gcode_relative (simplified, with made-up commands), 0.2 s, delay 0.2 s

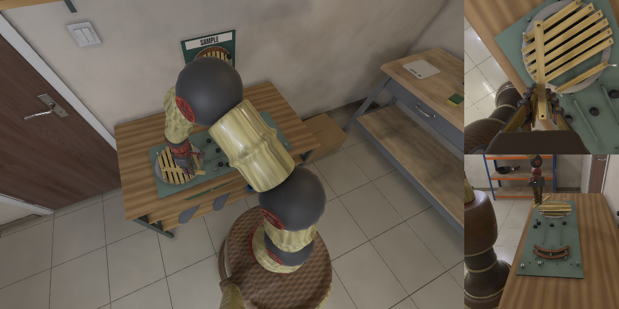R 494 182 99, 0 0 -100, 86 -51 0, 17. Camera 38 166 938, 46 -21 -86, -41 -91 0

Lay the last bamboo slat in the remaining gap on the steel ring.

G91 G1 X9.7 Y-2.8 Z-0.3 A-0.1 B-0.2 C-7.7 S9.3
